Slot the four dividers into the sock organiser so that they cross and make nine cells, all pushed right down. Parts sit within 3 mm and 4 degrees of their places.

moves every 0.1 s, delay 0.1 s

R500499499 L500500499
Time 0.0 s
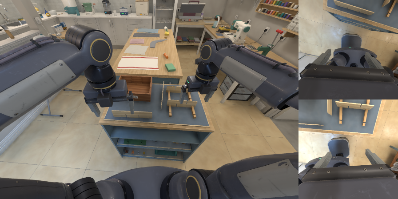C547 R551594338500600500600500509110e576535264 L469580311500600500600500509110e421534250

B502501505
B508505516
B517510531
B525515546
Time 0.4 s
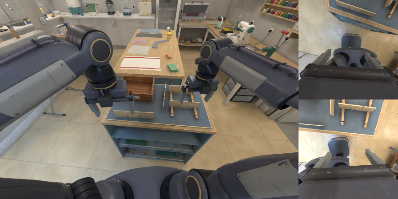C546 R551593338500600500600500509110e576535263 L469580311500600500600500509110e421534251

L497500502 B530519557
B533522566
B534523568
B534523568
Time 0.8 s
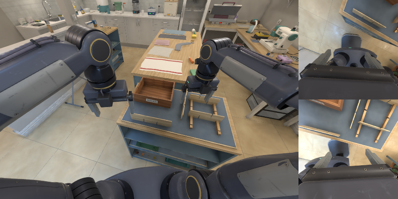C547 R551594338500600500600500509110e578535259 L469580311500600500600500509110e423534250

B532522563
B528519555
B522514544
B515509530
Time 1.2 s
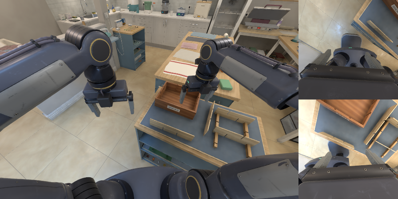C547 R552593337500600500600500509110e577535263 L469580310500600500600500509110e422534249

B507504514
hold
hold
hold
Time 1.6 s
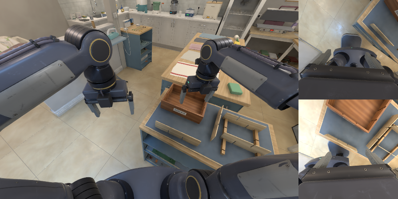C547 R551593337500600500600500509110e576535263 L469579310500600500600500509110e421534250

hold
R499500500
hold
hold
R508503500500503500460
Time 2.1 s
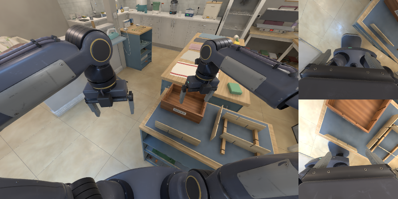C547 R551594338500600500600500509110e576535264 L469580311500600500600500509110e421534250

R517508502500506500460
R530514504500509500460
R541519505500513500500
R545521506500515500500
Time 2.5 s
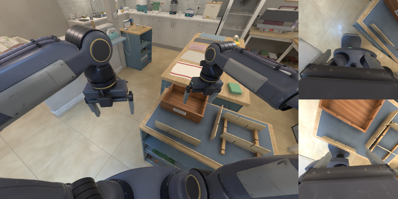C547 R559597339500600500600500501110e577535263 L469580311500600500600500509110e421534250

R547522507501516499500
R546522507501515499500
R546522506500515500460
R547523507500515500460
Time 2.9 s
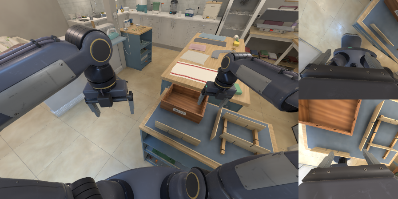C547 R582608343500600500597500475079e577536267 L469580311500600500600500509110e421534250

R546524507501515499464
R545525506501515499500
R542526506500514499500
R535531505500512499500
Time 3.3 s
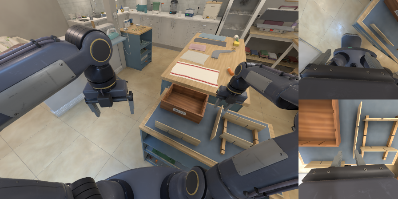C547 R599618346500600500590500456036e579538273 L469580311500600500600500509110e421534250

R524535504500508500500
R512533501501504500500
R503529499
R499520498
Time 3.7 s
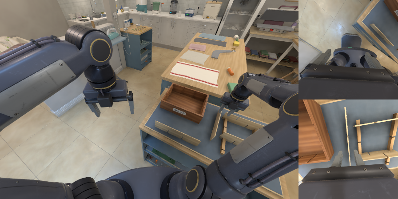C547 R611634348500600500583500444036e584542282 L469580311500600500600500509110e421534250

R499513499
R499506499
R499501499
hold
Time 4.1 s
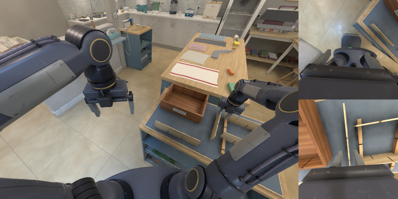C547 R611640348500600500583500445036e584543284 L469580311500600500600500509110e421534250

hold
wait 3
R499498498
hold
hold
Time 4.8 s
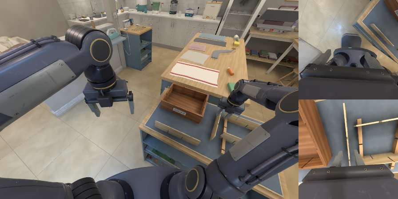C547 R611639347500600500583500445036e584543284 L469580311500600500600500509110e421534250

R499499499
hold
R499502499
R499509499
R500518499
R500526499
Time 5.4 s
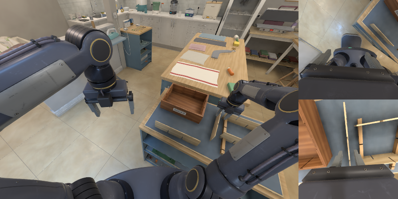C547 R610641348500600500583500445036e585543285 L469580311500600500600500509110e421534250

R500526498500500500480
R500521498
R499512499500500500464
hold
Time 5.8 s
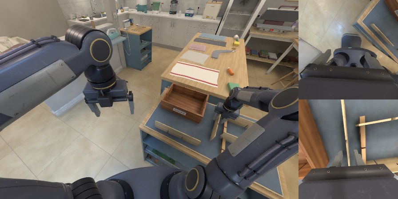C547 R611652347500600500583500445036e587546289 L469580311500600500600500509110e421534250

hold
hold
hold
hold
R500494499
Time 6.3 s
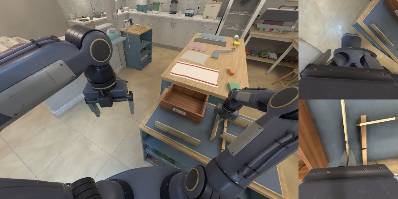C547 R610653347500600500583500445004e587547290 L469580311500600500600500509110e421534250

R500485499
R498471500500501500500
R495458501500503500500
R490452506500508500500
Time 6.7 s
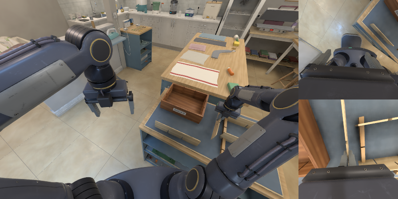C547 R610647347500600500583500444004e585545287 L469580311500600500600500509110e421534250

R481453513500516500500
R471463520500524500500
R463473526500532500500
R459486529500536500500
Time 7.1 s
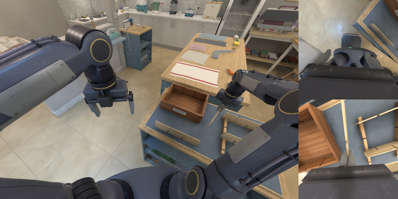C547 R601626355500600500563500423004e580541285 L469580311500600500600500509110e421534250

R457493531500538500500
R458498530500537500500
R457499531501539500500e488507526
R459500529501537500500
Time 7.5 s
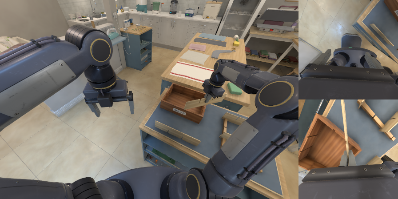C547 R584624367500600499518499402004e576542293 L469580311500600500600500509110e421534250

R459501529501537500500
R463504526500533500500
R470507521500527500500
R481510513501517500500
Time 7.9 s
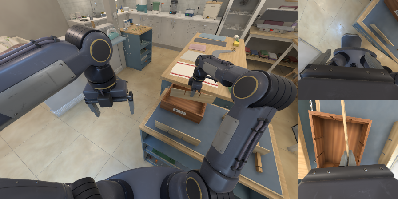C547 R565626381500600499461499408004e567547306 L469580311500600500600500509110e421534250

R492510505501508500500
R498508500
hold
hold
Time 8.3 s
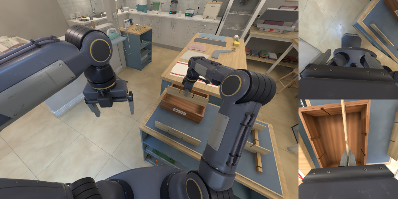C547 R562630384500600500450500413004e565548308 L469580310500600500600500509110e421534250

hold
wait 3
R501499499
hold
hold
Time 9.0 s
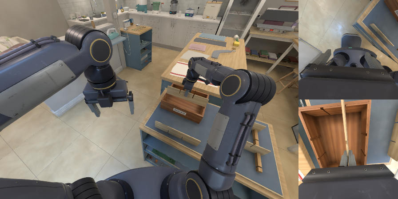C547 R562630383500600500450500413004e565548308 L469580311500600500600500509110e421534250

hold
R499501499
R499503499501501501500
R500506499
R500508499
